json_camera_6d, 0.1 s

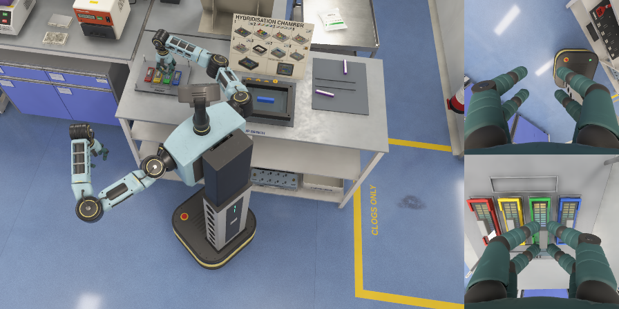R -344 -445 2037, -2 49 87, 99 13 -5, 7, tips 19 -9 131, 19 14 131, -19 15 131, -19 -9 131. L -590 20 1683, -3 48 87, 75 -57 34, 38, tips 19 27 131, 19 -27 131, -19 -27 131, -19 27 131. Base. Camera 1660, 3 -48 -88
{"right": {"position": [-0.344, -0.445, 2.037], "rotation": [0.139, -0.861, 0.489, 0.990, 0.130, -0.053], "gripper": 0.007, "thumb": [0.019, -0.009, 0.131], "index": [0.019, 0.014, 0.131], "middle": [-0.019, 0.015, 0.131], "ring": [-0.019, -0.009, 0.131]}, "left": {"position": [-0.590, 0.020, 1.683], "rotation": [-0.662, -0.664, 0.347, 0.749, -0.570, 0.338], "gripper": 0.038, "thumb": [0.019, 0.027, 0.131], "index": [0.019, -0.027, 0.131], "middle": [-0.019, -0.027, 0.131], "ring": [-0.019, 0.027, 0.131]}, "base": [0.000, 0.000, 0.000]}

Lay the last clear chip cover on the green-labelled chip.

{"right": {"position": [-0.351, -0.438, 2.052], "rotation": [0.138, -0.865, 0.482, 0.990, 0.135, -0.042], "gripper": 0.000, "thumb": [0.019, -0.006, 0.129], "index": [0.019, 0.006, 0.128], "middle": [-0.019, 0.007, 0.128], "ring": [-0.019, -0.001, 0.128]}, "left": {"position": [-0.590, 0.020, 1.683], "rotation": [-0.662, -0.664, 0.346, 0.749, -0.570, 0.339], "gripper": 0.037, "thumb": [0.019, 0.027, 0.131], "index": [0.019, -0.027, 0.131], "middle": [-0.019, -0.027, 0.131], "ring": [-0.019, 0.028, 0.131]}, "base": [0.000, 0.000, 0.000]}
